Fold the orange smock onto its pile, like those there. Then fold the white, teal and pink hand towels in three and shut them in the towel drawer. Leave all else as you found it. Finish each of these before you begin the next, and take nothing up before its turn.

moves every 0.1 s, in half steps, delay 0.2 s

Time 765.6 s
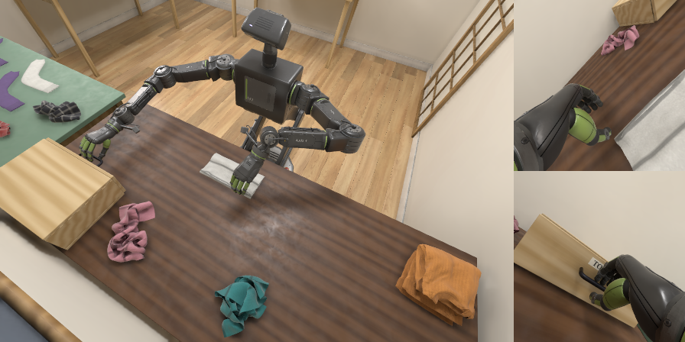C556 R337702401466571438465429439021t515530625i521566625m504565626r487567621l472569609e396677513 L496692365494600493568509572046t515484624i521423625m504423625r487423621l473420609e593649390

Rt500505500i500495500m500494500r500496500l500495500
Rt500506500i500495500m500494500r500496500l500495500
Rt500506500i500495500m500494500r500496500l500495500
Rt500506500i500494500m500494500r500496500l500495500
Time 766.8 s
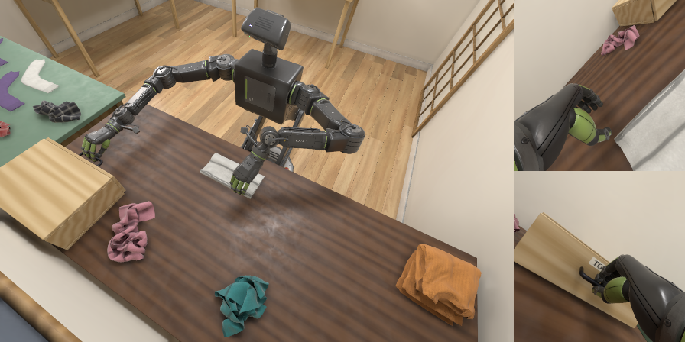C556 R337702401465571439465429438000t515543624i522554625m504552625r488557622l472556610e396677513 L496692365494600493568509572046t515484624i521423625m504423625r487423621l473420609e593649390

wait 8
Rm501490494l501495499
hold
hold
R505494506
R507494510
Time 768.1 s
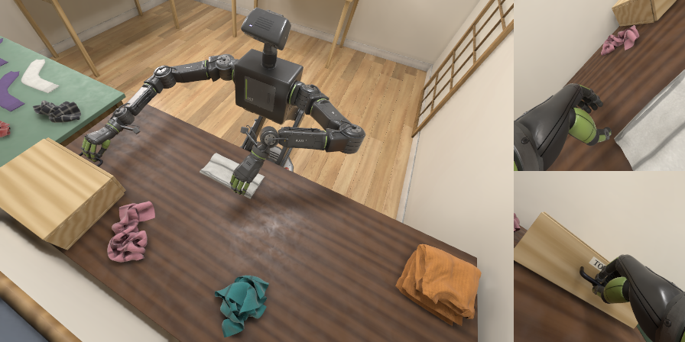C556 R337703401465571439466429438000t515543624i522554625m502551625r488557622l472556610e396677513 L496692365494600493568509572046t515484624i521423625m504423625r487423621l473420609e593649390

R508492513
R510492514
R510492514
R510492514
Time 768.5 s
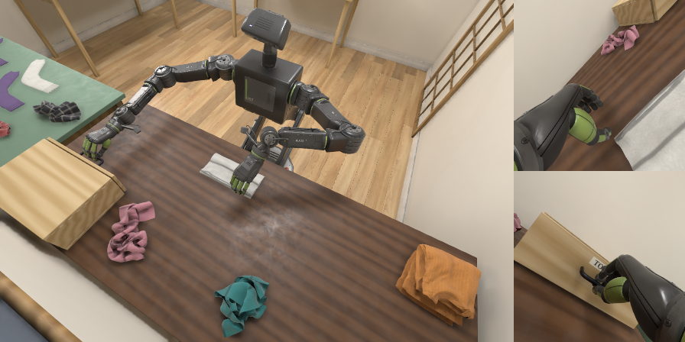C556 R338702402464571439466429438000t515543624i522554625m502551625r488557622l472556610e395677515 L496692365494600493568509572046t515484624i521423625m504423625r487423621l473420609e593649390

R508492516t506538476m503490495r501492496
R510492517
R511492515
R510492514
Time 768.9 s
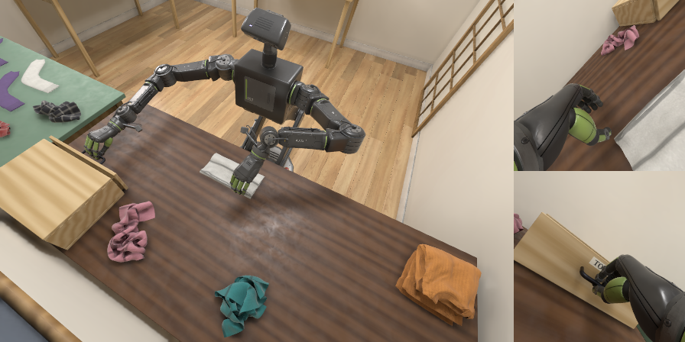C556 R339703404465571439466429438000t516543624i522554625m503551625r488557622l472556610e395678518 L496692365494600493568509572046t515484624i521423625m504423625r487423621l473420609e593649390

R510492514t506538477m500491496r501493497l501495498
R510492514
R510492514
R510492514
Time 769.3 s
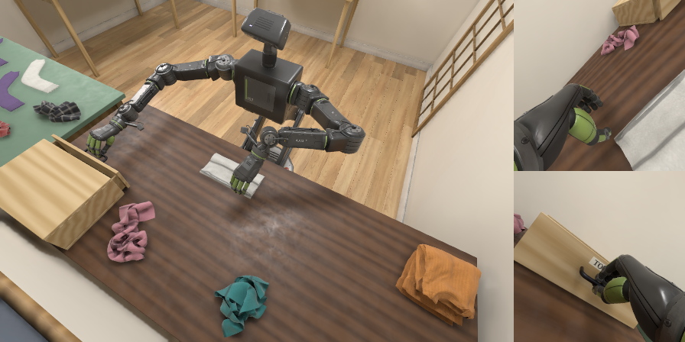C556 R340703406464571439466429438000t516543624i522554625m505551625r488556622l472556610e396678520 L496692365494600493568509572046t515484624i521423625m504423625r487423621l473420609e593649390

R511492515
R511492515
hold
hold
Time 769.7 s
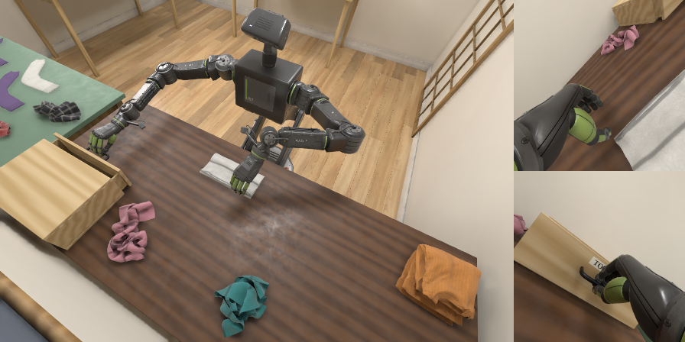C556 R342703409465571439466429438000t516543624i522554625m504551626r488556622l472556609e396678524 L496692365494600493568509572046t515484624i521423625m504423625r487423621l473420609e593649390

hold
R512492518
R521492532
R525492540
